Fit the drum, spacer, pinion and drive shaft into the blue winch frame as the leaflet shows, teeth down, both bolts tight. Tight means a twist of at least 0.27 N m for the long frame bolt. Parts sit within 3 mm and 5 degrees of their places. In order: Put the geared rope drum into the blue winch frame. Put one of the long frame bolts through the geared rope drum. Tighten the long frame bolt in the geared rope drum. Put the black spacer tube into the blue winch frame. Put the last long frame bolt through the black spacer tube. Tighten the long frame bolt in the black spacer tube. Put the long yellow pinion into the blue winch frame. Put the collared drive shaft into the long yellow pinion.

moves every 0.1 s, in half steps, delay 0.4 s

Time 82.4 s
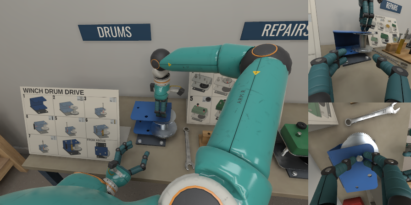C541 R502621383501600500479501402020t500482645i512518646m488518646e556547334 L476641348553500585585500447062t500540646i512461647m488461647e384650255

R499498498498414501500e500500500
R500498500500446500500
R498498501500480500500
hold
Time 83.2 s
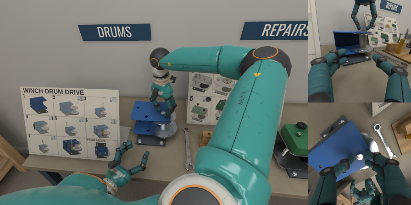C541 R502620383501600500579500439025t500478646i512520646m488520646e556548334 L476641348553500585585500447062t500540646i512461647m488461647e384651255

R500512500t500504499i500497499m500497499
Rt500506498i500496499m500495499
R499508498498500501500t500510497i500493498m500492498
hold
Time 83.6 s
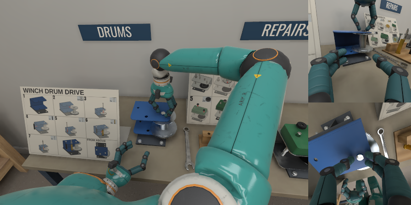C541 R502622383500600500593500463024t500479645i512520646m488520646e556550334 L476641348553500585585500447062t500540646i512461647m488461647e384651255

hold
Ri500497500
Rt500515493i500488496m500489496
Rt500526484i500479490m500479490
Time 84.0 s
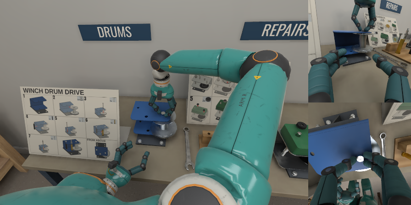C541 R502623383500600501596501471013t500485643i512516645m488515645e557551334 L476641348553500585585500447062t500540646i512461647m488461647e384650255

Rt500530480i500476488m500477488
R504504499t500530480i500475487m500478489
Rt500523486i500476488
Rt500524485m500479489
Ri500475487
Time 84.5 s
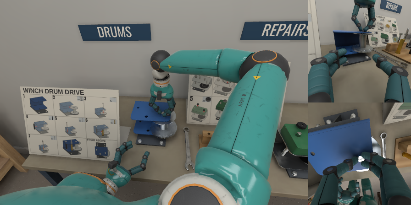C541 R501623383499600500596501472004t500489642i512512644m488509643e557551334 L476641348553500585585500447062t500540646i512461647m488461647e384651255

Rt500524484
Ri500476487
Rt500516491i500482492m500486493
Rt500500501i500496498m500500499
Rt500487505i500506502m500510503
Rt500485505i500508502m500512503
Rt500482506i500508502m500513504
Rt500482506m500507502
Rt500485505i500501500m500501500
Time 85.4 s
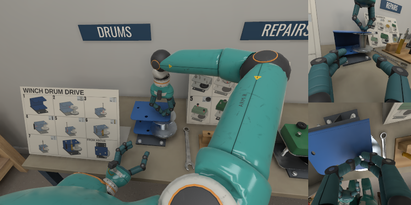C541 R501622383499600500596501472000t500495640i512512645m488508644e557551334 L476641348553500585585500447062t500540646i512461647m488461647e384651255

Rt500496501
R500504500
R499500498
R499504498t500498501i500501501
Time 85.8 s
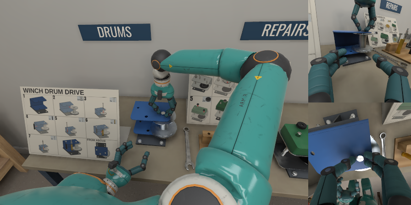C541 R502622383499600500596501472022t500480645i512518646m488518646e557551334 L476641348553500585585500447062t500540646i512461647m488461647e384651255

R499508498t500504499i500498499m500498499
Rt500510497i500494498m500494498
Rt500515495i500490497m500490497
R502508499
Rt500504499i500496500m500496500
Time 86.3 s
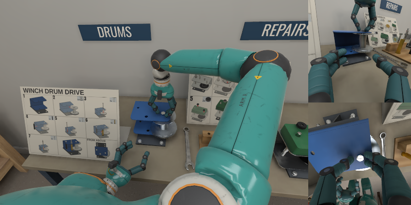C541 R502622383499600500596501472024t500478646i512519646m488519646e557551334 L476641348553500585585500447062t500540646i512461647m488461647e384651255

Rm500500501
Rt500514494i500488496m500492497
Rt500527485i500478490m500481491
Rt500531480i500474487m500478488
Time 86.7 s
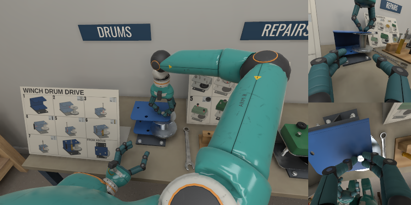C541 R502623383499600500596501472008t500487643i512514645m488511644e557551334 L476641348553500585585500447062t500540646i512461647m488461647e384651255

Rt500531479i500472485m500480489
Rt500524484i500473486m500480489
Rt500524484m500480489
Ri500472486
hold
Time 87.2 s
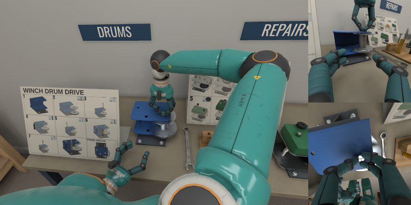C541 R501622383499600500596501471000t500494640i512512645m488506643e557551334 L476641348553500585585500447062t500540646i512461647m488461647e384650255

R502508499499506498500
R503508501499528498500
R501508502497552499500
R501506502497564499500e494494502
R501506502499564498500
R501506502500542500500
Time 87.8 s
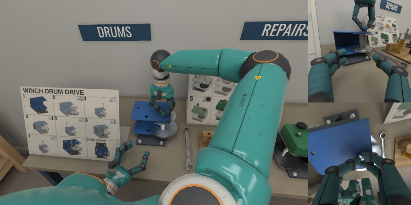C541 R502622383499600501595501470000t500494640i512512645m488505643e557551334 L476641348553500585585500447062t500540646i512461647m488461647e384651255

hold
hold
Ri500474485 Lt500496500i500504500m500504500
Rt500515490i500483490m500488493 Lt500488500i500512500m500512500
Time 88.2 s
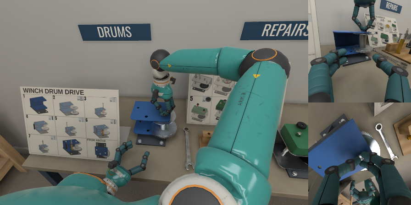C541 R502622383500600500576500435000t500494641i512511646m488506644e556549334 L476641348553500585585500447062t500540646i512461647m488461647e384650255

Rt500495501i500501498m500506500 Lt500497500i500503500m500502500
Rt500480505i500514501m500519503 Lt500498500i500502500m500502500
Rt500476505i500516501m500522503 Lt500498500i500501500m500502500
Rt500474506i500517502m500520503 Lt500493499i500505499m500506499
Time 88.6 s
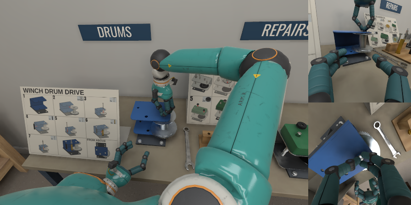C541 R502622383500600501573501431000t500494641i512511646m488506644e556549334 L476641348553500585585500447059t500538646i512463647m488463647e384650255

Rt500488502i500511501m500510501 Lt500496500i500503500m500504500
Rt500493501i500507501m500505501
Lt500494499i500505499m500505499
Rt500505499i500497500m500497500 Lt500498500i500501500m500502500
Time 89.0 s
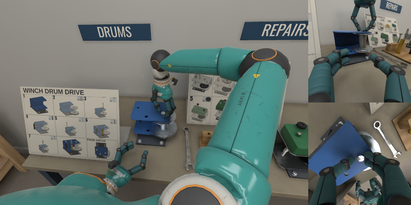C541 R502622384499600500572501430028t500477645i512522646m488522646e556550334 L476641348553500585585500447048t500533646i512468647m488468647e384650255

Rt500515496i500489498m500490498 Lt500494498i500504499m500505499
Rt500525492i500481495m500482495 Lt500502500i500501500m500500501
R500502500t500497501i500501501m500501501 Lm500499500
R504482499 Lt500503501i500500501
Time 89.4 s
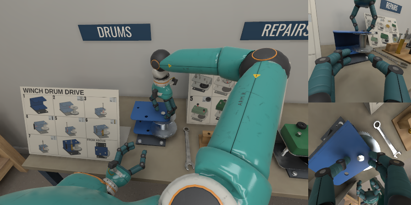C541 R502622384499600500571501430043t500469646i512529646m488528646e556549334 L476641348553500585585500447038t500527645i512472646m488473646e384650255

R510464492502496499500t500485505m500510503 Lm500499500
R534464476506486500500
R560476459509476501500t500498500i500501500
R577486447511468503500
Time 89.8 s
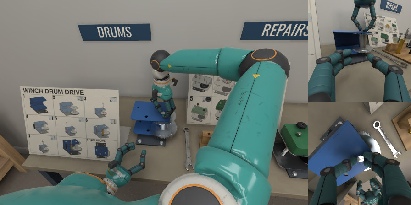C541 R502622383500600500571500430021t500481643i512520645m488520645e556550334 L476641348553500585585500447037t500527645i512473646m488473647e384650255

R580490444513466502500
R580492444515466499500t500501500
R578498444512466498500
R580504444512466498500
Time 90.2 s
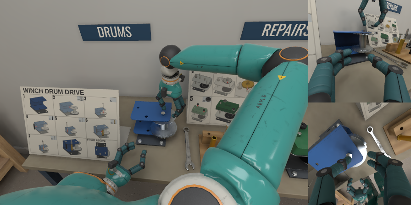C541 R511616377499600506580504440038t500471646i512527647m488526647e564546327 L476641348553500585585500447038t500528645i512473647m488473647e384650255

R582508443514466497500
R580508444513466496500
R580508444513466496500
R580508444513466496500e515494379
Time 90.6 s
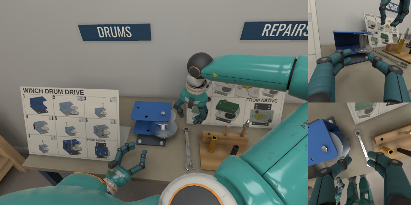C541 R529615365496599516593509464038t500472646i512527647m488527647e580544306 L476641348553500585585500447038t500528645i512473647m488473647e384650255

R580508444515468493500e506498380
R578508444515468493500
R578508449515468493500
R566518457512472492500
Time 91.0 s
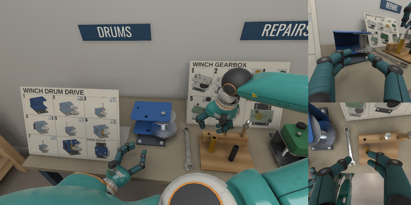C541 R547617353494597525599509489037t500472646i512527647m488527647e588542281 L476641348553500585585500447038t500528645i512473647m488473647e384650255

R549520471510480492500
R526526489505488496500
R508526504
R501518508
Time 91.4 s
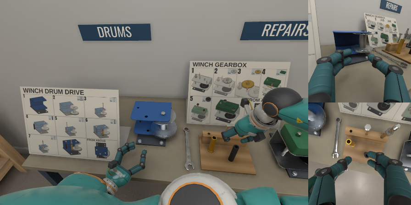C541 R564619342492594534599503513037t500472646i512527647m488527647e588542255 L476641348553500585585500447038t500528645i512473647m488473647e384650255

hold
hold
hold
R496514501
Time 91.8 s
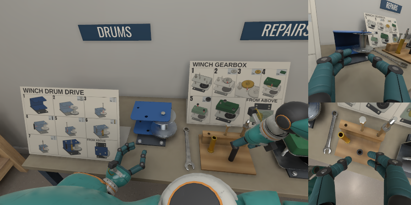C541 R568624340492592537598500521037t500472646i512527647m488527647e587541250 L476641348553500585585500447038t500528645i512473647m488473647e384650255

R494526506
R494528508
R497526509
R498526507
